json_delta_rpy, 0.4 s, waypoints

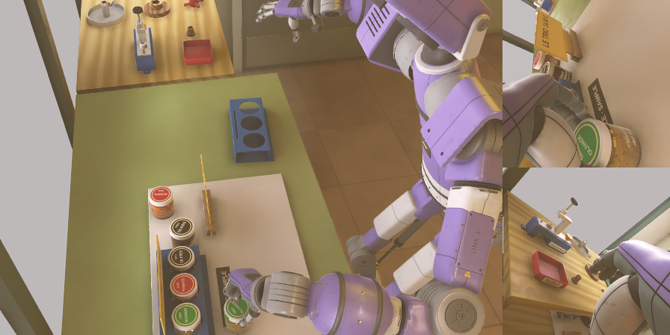R 281 -602 169, 21 -37 -91, 81 -45 37, 96, tips 15 -19 119, 21 113 120, 4 113 121, -13 113 118. L 522 282 75, 37 7 -93, -17 98 0, 50, tips 15 -14 124, 24 -79 125, 6 -79 125, -10 -41 61. Base. Camera 584 834 1069, -11 -69 -72, -99 15 1

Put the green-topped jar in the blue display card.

{"right": {"position": {"x": 0.0, "y": 0.1, "z": 0.0}, "thumb": {"thumb_x": 0.0, "thumb_y": -0.9, "thumb_z": -0.3}, "middle": {"middle_x": 0.0, "middle_y": 0.0, "middle_z": -0.1}}, "left": {"position": {"x": -0.7, "y": -4.6, "z": 14.1}, "rotation": {"roll": 0.0, "pitch": -0.2, "yaw": -0.8}, "grip": 0.37, "thumb": {"thumb_x": 1.6, "thumb_y": -28.0, "thumb_z": -6.3}, "index": {"index_x": -1.1, "index_y": 14.0, "index_z": -2.5}, "middle": {"middle_x": -0.3, "middle_y": 17.0, "middle_z": -4.3}, "ring": {"ring_x": 0.0, "ring_y": -1.0, "ring_z": -3.9}}, "base": {"forward": -0.1, "left": 0.0, "turn_left": 0.0}}
